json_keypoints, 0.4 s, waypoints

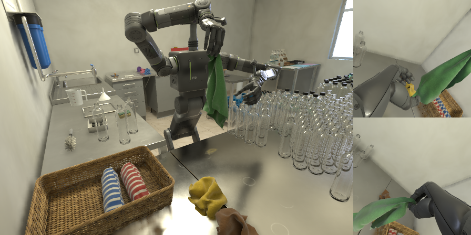R 476 -183 553, 19 -26 -95, 98 0 20, 0, tips 15 47 122, 19 57 126, 4 54 124, -13 50 122, -27 52 109. L 457 -4 351, -5 -95 -31, -100 6 0, 42, tips 15 -18 124, 21 -75 125, 4 -75 125, -13 -76 121, -27 -78 109. Base. Camera 1114 -633 604, -85 37 -38, 42 91 -4
{"right": {"points": [452.9, -151.3, 666.0, 466.2, -182.9, 550.6, 485.8, -183.0, 554.6], "thumb": [15.0, 46.8, 121.8], "index": [19.4, 57.0, 125.7], "middle": [4.4, 53.9, 124.1], "ring": [-12.6, 50.1, 121.9], "little": [-27.1, 51.8, 109.5]}, "left": {"points": [462.9, 110.1, 388.2, 425.6, -2.1, 351.1, 487.5, -5.6, 351.0], "thumb": [14.9, -18.3, 124.4], "index": [21.0, -75.4, 125.3], "middle": [4.3, -75.2, 125.3], "ring": [-12.6, -76.0, 121.4], "little": [-27.3, -77.8, 109.4]}, "base": [0.0, 0.0, 0.000]}

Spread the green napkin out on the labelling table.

{"right": {"points": [452.5, -150.8, 666.5, 465.8, -182.4, 551.1, 485.4, -182.5, 555.1], "thumb": [18.8, 68.0, 110.4], "index": [19.6, 39.1, 118.2], "middle": [4.7, 47.8, 121.3], "ring": [-12.6, 50.9, 121.9], "little": [-27.2, 51.7, 109.5]}, "left": {"points": [461.9, 110.1, 388.4, 424.6, -2.2, 351.3, 486.5, -5.6, 351.3], "thumb": [15.0, -18.2, 124.3], "index": [21.0, -75.1, 125.3], "middle": [4.3, -74.7, 125.4], "ring": [-12.7, -77.6, 121.3], "little": [-27.2, -77.6, 109.4]}, "base": [0.3, 0.0, -0.001]}
